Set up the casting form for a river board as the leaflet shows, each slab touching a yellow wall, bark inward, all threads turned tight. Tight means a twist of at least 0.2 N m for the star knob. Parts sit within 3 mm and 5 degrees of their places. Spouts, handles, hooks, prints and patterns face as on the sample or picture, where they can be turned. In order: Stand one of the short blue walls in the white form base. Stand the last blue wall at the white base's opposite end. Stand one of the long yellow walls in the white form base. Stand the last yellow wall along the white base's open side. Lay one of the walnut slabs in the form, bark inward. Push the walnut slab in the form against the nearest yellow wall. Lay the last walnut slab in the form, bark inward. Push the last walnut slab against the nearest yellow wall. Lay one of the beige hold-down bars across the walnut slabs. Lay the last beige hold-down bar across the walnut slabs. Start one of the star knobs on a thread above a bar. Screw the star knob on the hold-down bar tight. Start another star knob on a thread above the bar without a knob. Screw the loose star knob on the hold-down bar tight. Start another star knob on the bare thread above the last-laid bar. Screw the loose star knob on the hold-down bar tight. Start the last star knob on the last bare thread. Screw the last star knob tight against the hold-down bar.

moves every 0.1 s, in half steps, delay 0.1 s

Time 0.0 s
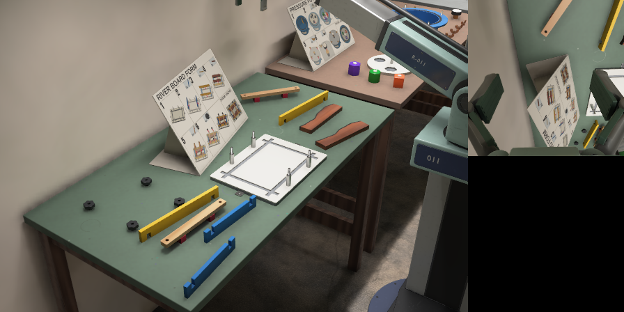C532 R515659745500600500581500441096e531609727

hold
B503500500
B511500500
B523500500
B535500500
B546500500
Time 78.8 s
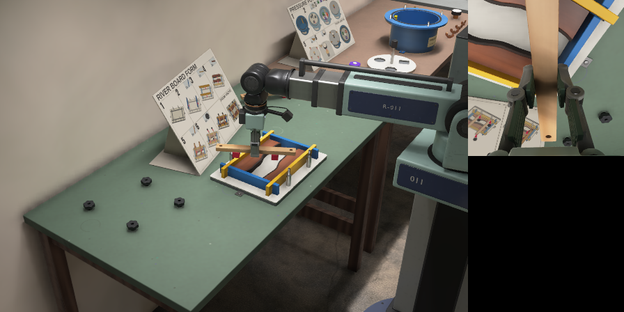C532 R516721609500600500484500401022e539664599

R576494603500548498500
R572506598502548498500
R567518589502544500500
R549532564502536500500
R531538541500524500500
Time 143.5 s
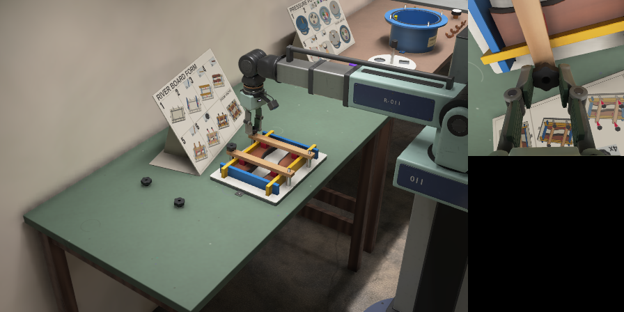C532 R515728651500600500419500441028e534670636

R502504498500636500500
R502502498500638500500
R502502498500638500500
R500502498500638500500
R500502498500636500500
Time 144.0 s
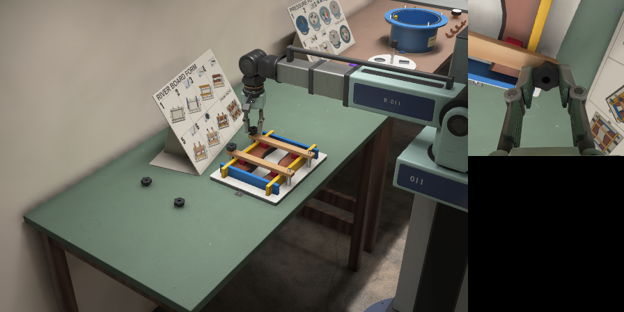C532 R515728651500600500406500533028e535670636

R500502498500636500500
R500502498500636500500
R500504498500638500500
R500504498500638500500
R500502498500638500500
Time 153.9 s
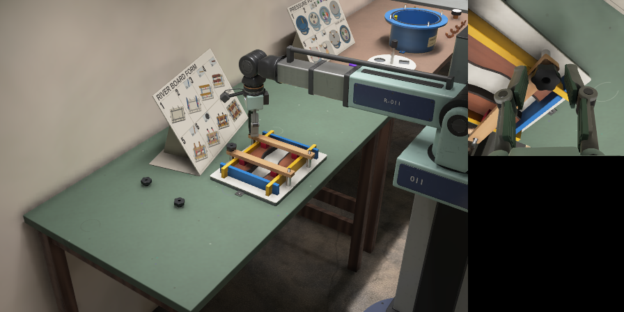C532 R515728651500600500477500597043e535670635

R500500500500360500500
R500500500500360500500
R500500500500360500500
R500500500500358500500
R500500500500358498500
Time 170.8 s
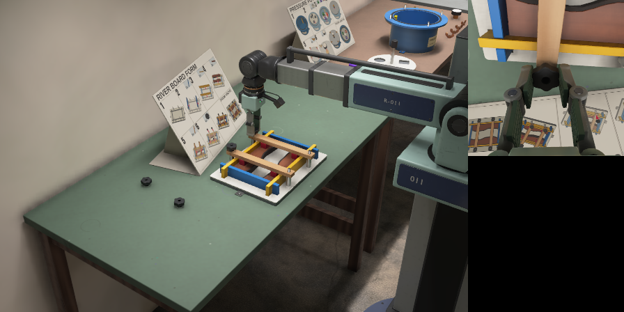C532 R515729651500600500447500415028e535671635

R500500500500562500500
hold
hold
hold
hold
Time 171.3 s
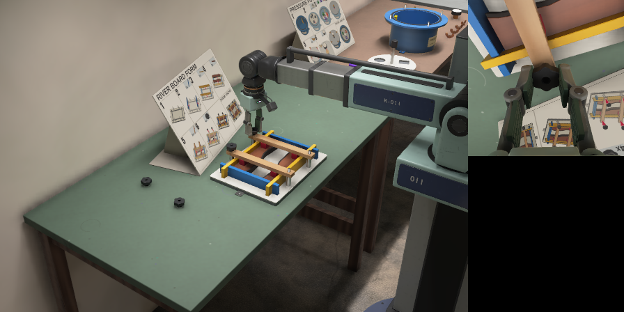C532 R515729651500600500421500439028e535671635

R500500500500508500515
hold
hold
hold
hold
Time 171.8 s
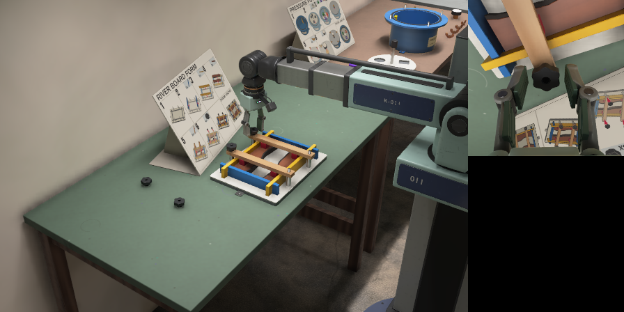C532 R515729651500600500419500441043e535671635

hold
hold
hold
R500480500
R500458500
R500446500
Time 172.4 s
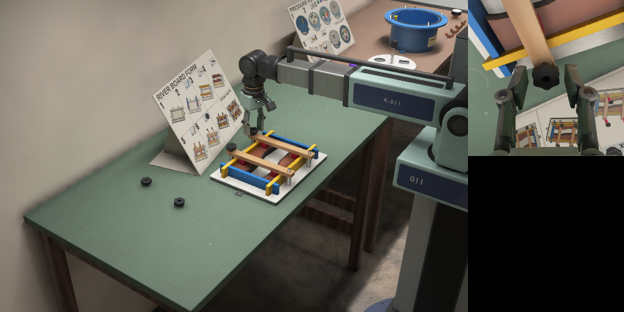C532 R515727651500600500419500442043e535670635

R500448500
R500466500
hold
hold
hold
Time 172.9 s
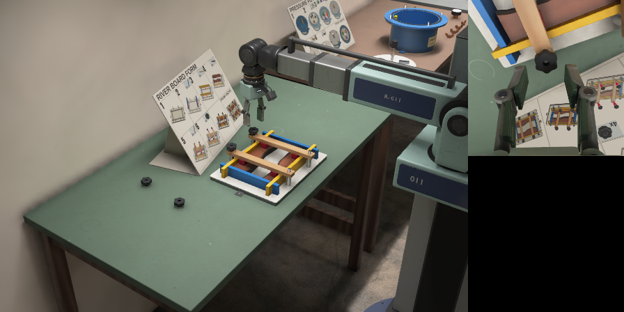C532 R515719651500600500419500442043e535663635

hold
B494500500
B482500500
B467500500
B455500499
B446499499
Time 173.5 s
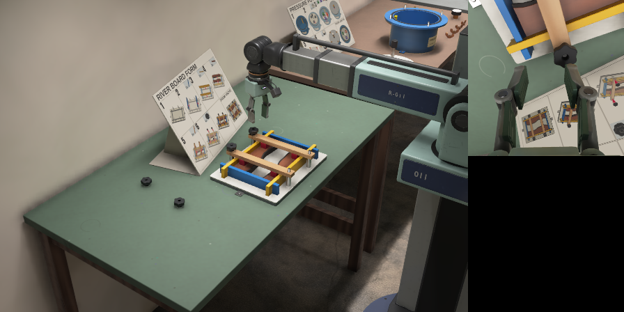C532 R520719658500600500419500442043e539663641

B439499500
B436500500
B437499499
B440499499
B446500500
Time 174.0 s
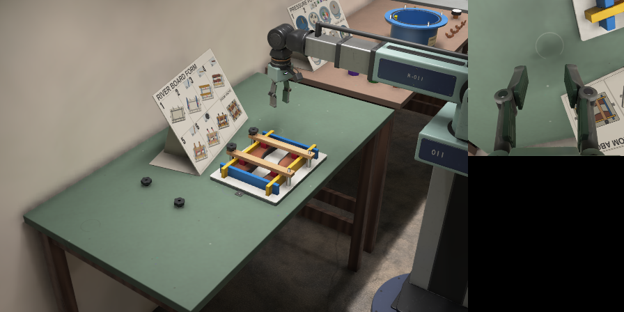C532 R539719685500600500419500442043e557663667

R502498498 B456499500
B468499500
B481500500
B493500500
hold
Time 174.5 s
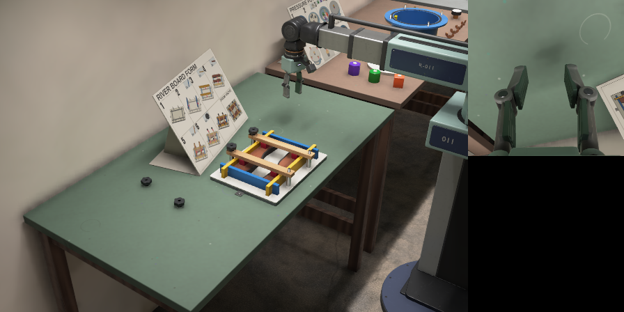C532 R551719700500600500419500442043e570663684

hold
hold
hold
hold
R486492482500496500500
R470484463500490500500
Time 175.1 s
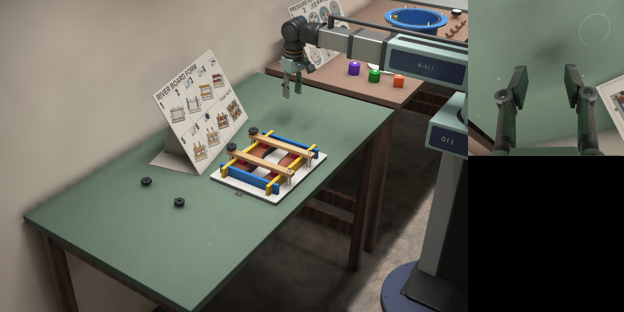C532 R550719699500600500419500442043e570662684

R446482433500482500500
R430488414500478500500
R417496398500474500500
R411502393500474500505
R411506391500472500500
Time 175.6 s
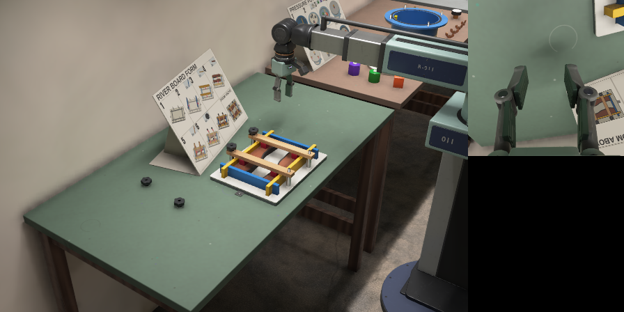C532 R539717686500600501426500433043e561660673

R411506389498472500500
R411508389498472500500
R411508389498474500500
R411508391500474500500
R411508391500474500500
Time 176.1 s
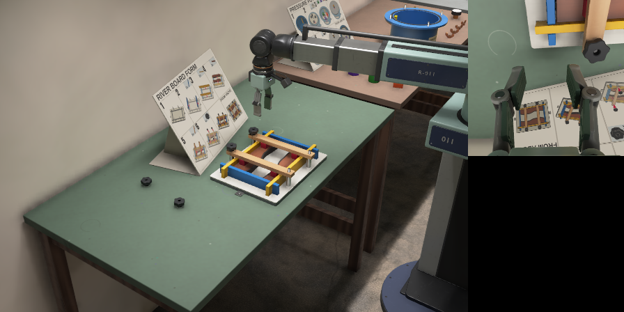C532 R521718663500600500441501419048e544662654

R411508389500472500500
R411508389498472500500
R411508389498472500500
R411508391498474502500
R411508391498474502500
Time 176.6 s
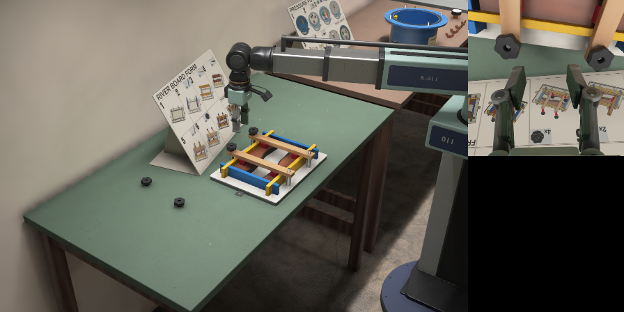C532 R502720640501600500458501409048e526663635

R411508389500472500500
R411508389500472500500
R409508390500472500500
R409508392498474500500
R409508392498474500500
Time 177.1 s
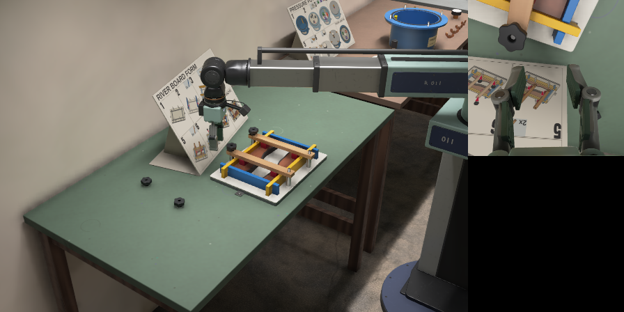C532 R484721617500600501477501403048e508664615

R404510397498472500500
R399512404500472500500
R388518420500472500500
R380522440500474500500
R376528480498474500500
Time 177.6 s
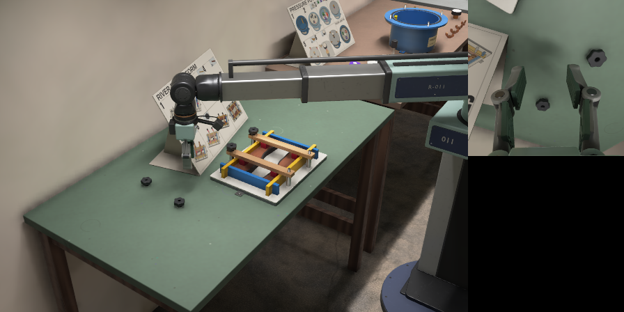C532 R463724596501600501496501400048e488666597

R377532516498474500500
R385538545498474502500
R398540559500474502500
R423542552500480502500
R449538539500484500500
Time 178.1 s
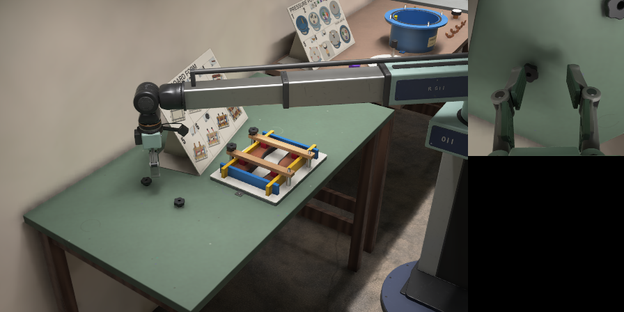C532 R439731598500600500515500401048e463673599

R473528520
hold
hold
hold
hold
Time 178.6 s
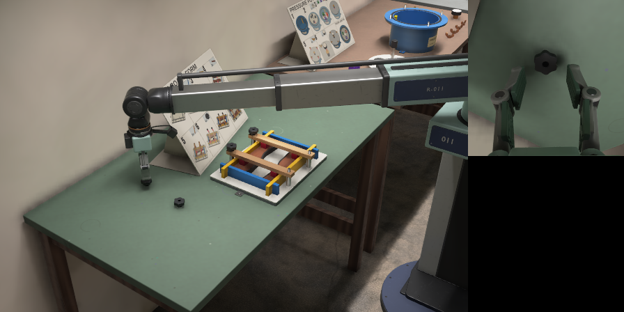C532 R432736603500600500522500402048e457677603

R500520500
R500538500
R500550500
R500546500
R500530500
hold
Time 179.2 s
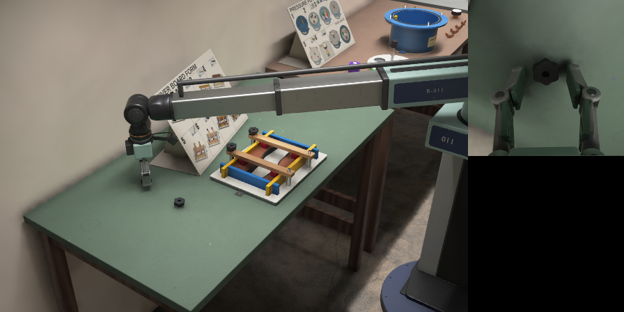C532 R432743603500600500522500402048e457683603

hold
R500502500500500500460
R500500500500500500460
R500500500500500500460
R500500500500500500460
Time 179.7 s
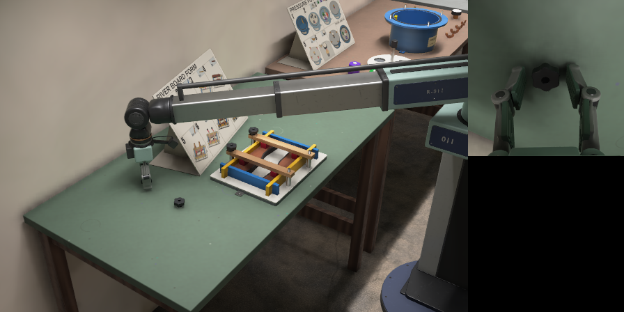C532 R432745603500600500522500402042e457685603

R500500500500500500490
R500502500500500500490
R500500500500500500490
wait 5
R514482499
R532464496
R567454489
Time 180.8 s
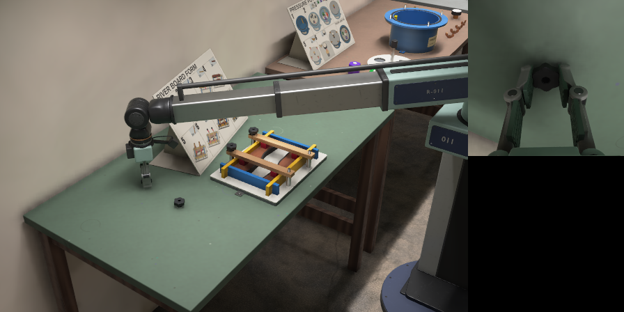C532 R432744603500600500522500402028e457685603

R598458482
R622464478
R628470477500498500500
R612476480500484500500
R586486483500468500500
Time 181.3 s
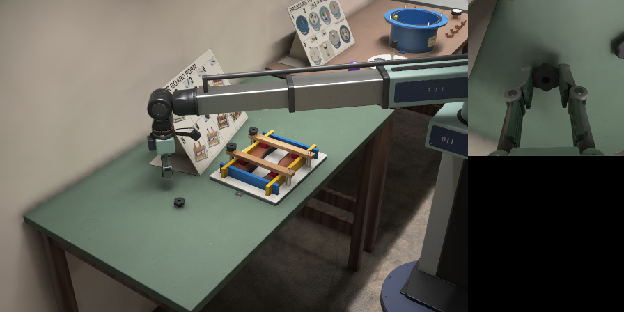C532 R451736600500600500522500402028e476677600

R567490487500456498500
R559492488500452498500
R557490491500452498500
R557490491500450500500
R555490491500450500500
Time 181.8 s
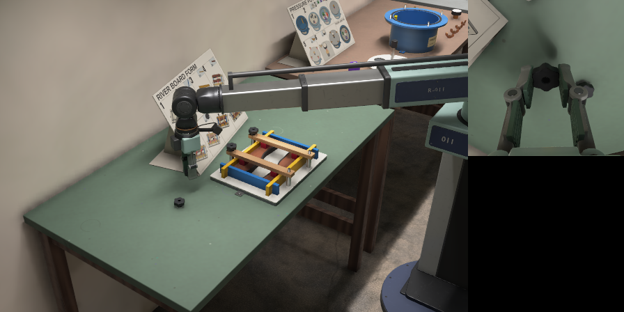C532 R467733597500600500548500412028e492675598

R555492491500450500500
R555490491500452500500
R558490493500452500500
R558490493500452500500
R558490493500452500500
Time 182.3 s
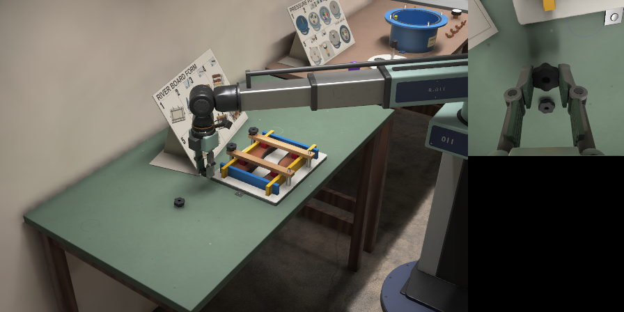C532 R479731595500600500576500435028e504673596

R558490493500450500500
R558488493500450500500
R556488495500450500500
R556488495500452500500
R556490497500452500500
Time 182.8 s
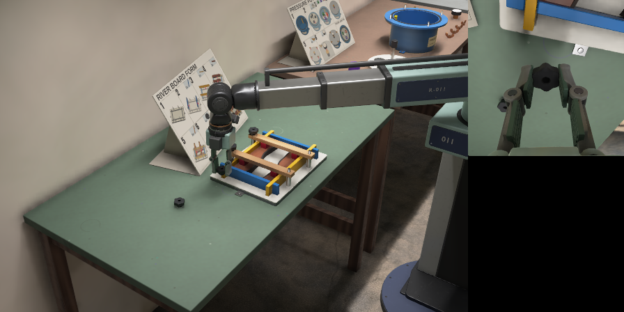C532 R491729594500600500594500466028e516671595

R558490497500452498500
R556488497500450498500
R557488499500450500500
R557488499500450500500
R557488501500452500500
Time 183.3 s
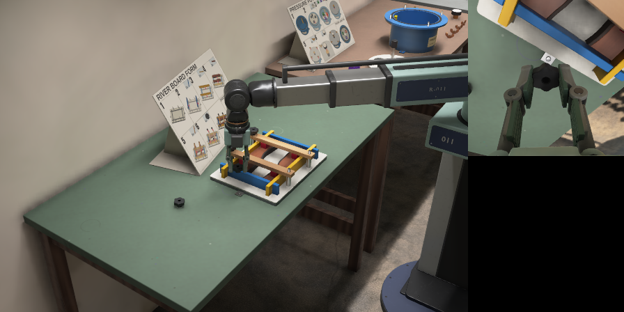C532 R503727593500600500600500501028e528669595

R557488501500452500500
R557488501500452500500
R558488503500450500500
R556488503500450500500
R556488505500450500500
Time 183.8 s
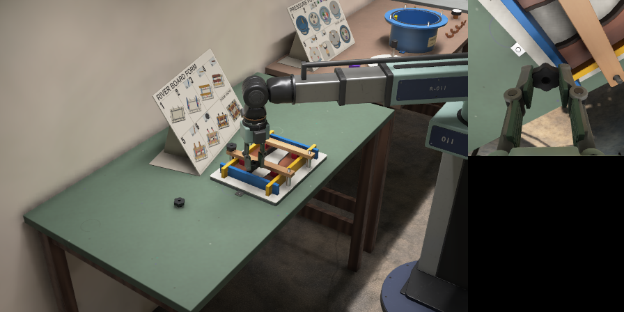C532 R515724594500600500594500535028e540667595

R556486505500452500500
R558488505500452500500
R558488503500452500500
R558490503500450500500
R558492503500450500500
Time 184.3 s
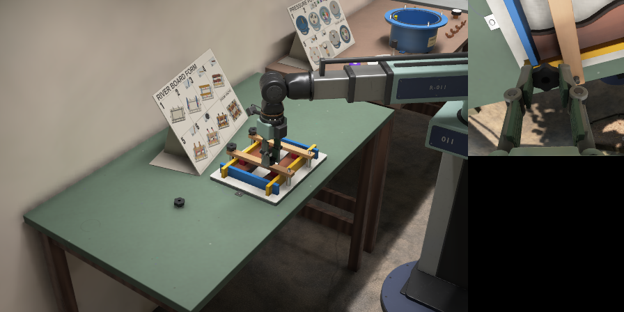C532 R527722595499600500575500566028e552665596

R556496505500452500500
R552502504500456500500
R539510502500466500500
R525516501502476500500
R513514502502486500500
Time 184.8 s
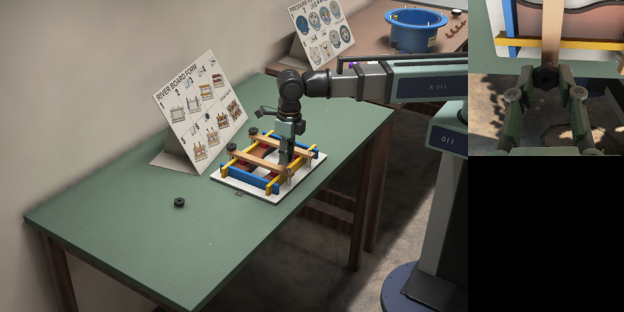C532 R538721595499600500550501587028e563664597

hold
hold
hold
hold
R500508500
R500514500
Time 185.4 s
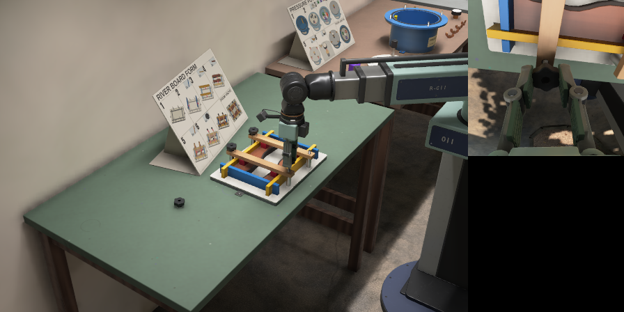C532 R539723595499600501544500590028e565666596

R500518500
R500518500
R500518500
R500516500
R500514500
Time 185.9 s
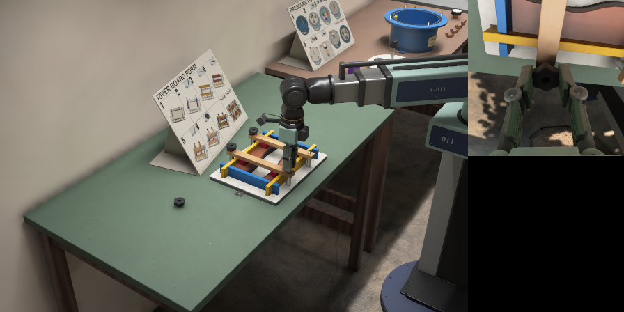C532 R539726595499600501544500590028e565668596

R500512500
hold
R500504500
R500504500500500500500
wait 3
R500504500500544500500
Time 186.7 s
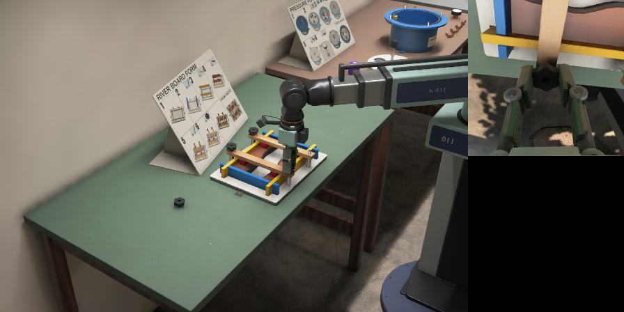C532 R539728595499600500544500590028e564670597

R500502500500588500500
R500502500500624500500
R500502500500636500500
R500502500500640500500
R500502500500640500500
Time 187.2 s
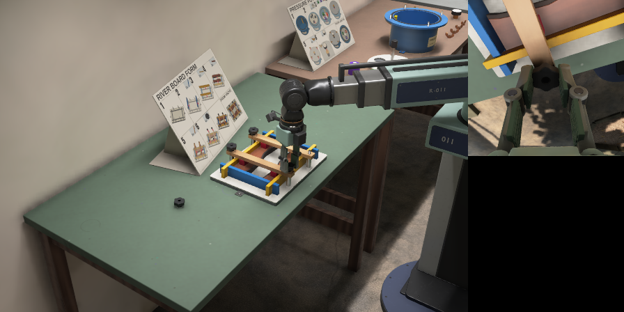C532 R539728595499600500586500551028e564670596

R500502500500640500500
R500502500500640500500
R500502500500640500500
R500502500500640500500
R500502500500640500500
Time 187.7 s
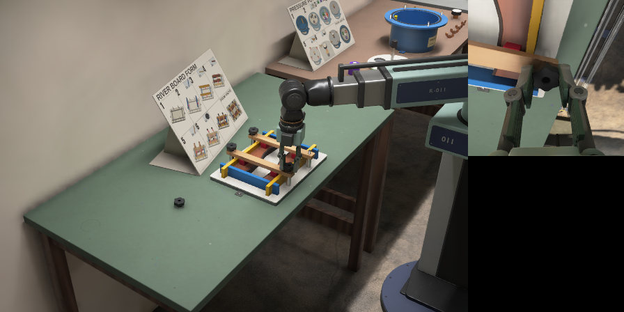C532 R539728595500600501590500456028e564670596

R500502500500640500500
R500502500500640500500
R500502500500640500500
R500502500500640500500
R500502500500640500500
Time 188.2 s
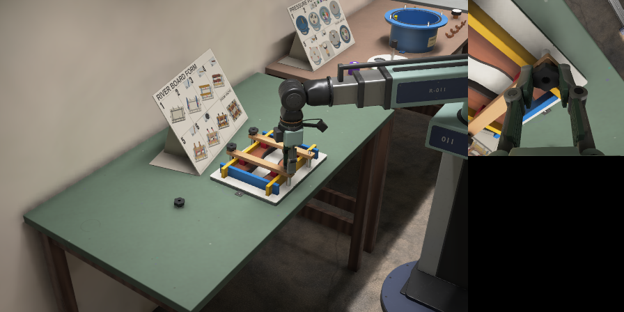C532 R539728595500600500512500401028e564670596

R500502500500642500500
R500502500500642500500
R500502500500642500500
R500502500500640500500
R500502500500640500500
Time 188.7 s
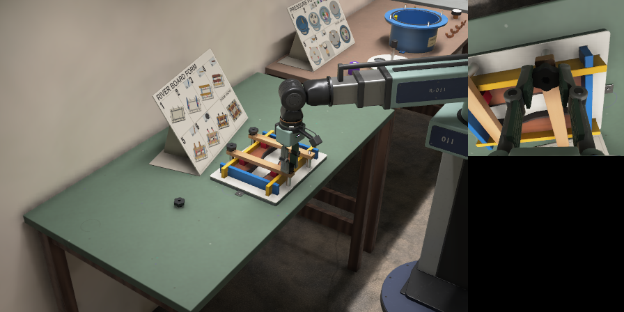C532 R539728595500600500423500436028e564670597

R500502500500638500500
R500502500500638500500
R500502500500638500500
R500502500500640500500
R500502500500640500500
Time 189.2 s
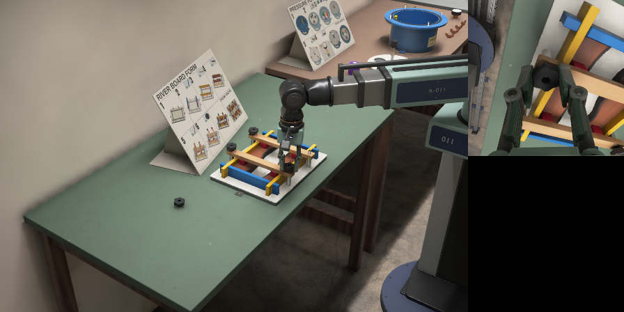C532 R539728595500600499405500530028e564670597

R500502500500640500500
R500502500500632500500
R500502500500594500500
R500502500500552500500
hold
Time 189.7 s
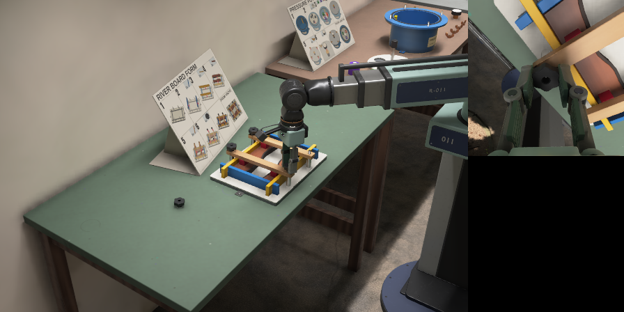C532 R539728595499600500468500595028e564670597

hold
hold
hold
R500502500500498500515
hold
hold
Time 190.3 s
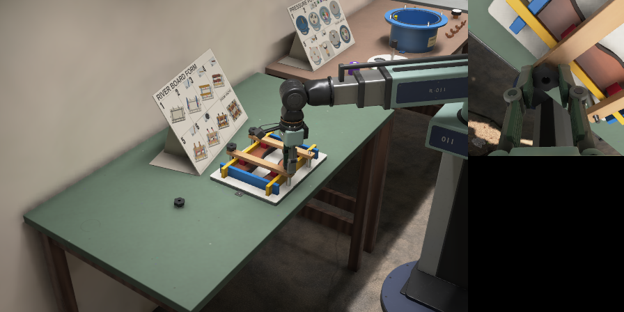C532 R539728595499600500476500597028e564670597

hold
R500500500500500500500
hold
R500500500500476500500
R500500500500432500500
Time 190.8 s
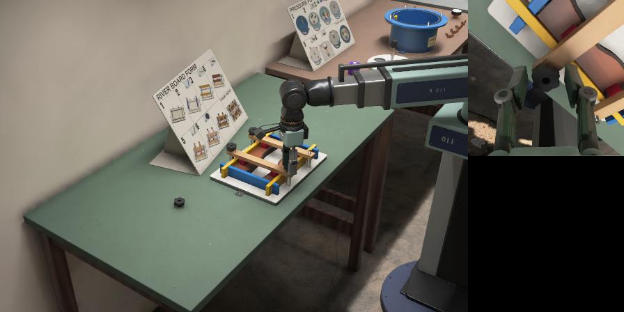C532 R539728595499600500475500597043e564670597

R500500500500392500500
R500500500500370500500
R500500500500364500500
R500500500500362500500
R500500500500360500500
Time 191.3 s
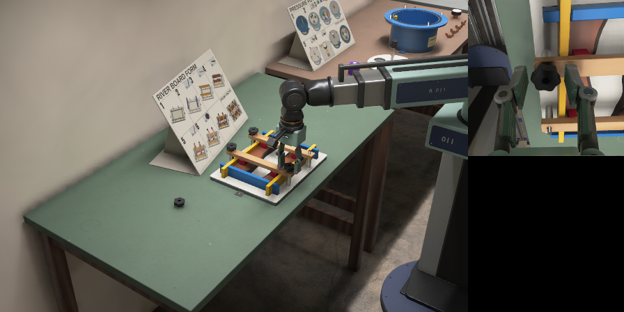C532 R539728595500600499414500551043e564670597

R500500500500360500500
R500500500500360500500
R500500500500360500500
R500500500500358500500
R500500500500358500500
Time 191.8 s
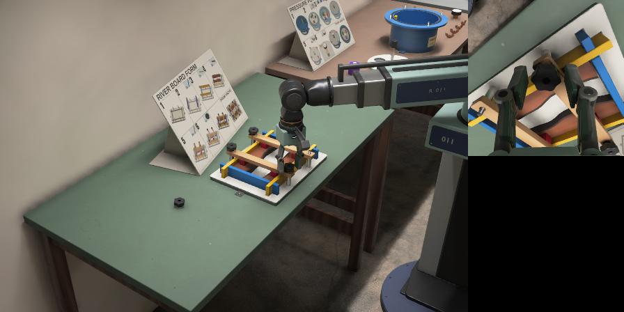C532 R539728595500600499411500455043e564670597

R500500500500360500500
R500500500500360500500
R500500500500360500500
R500500500500360500500
R500500500500360500500
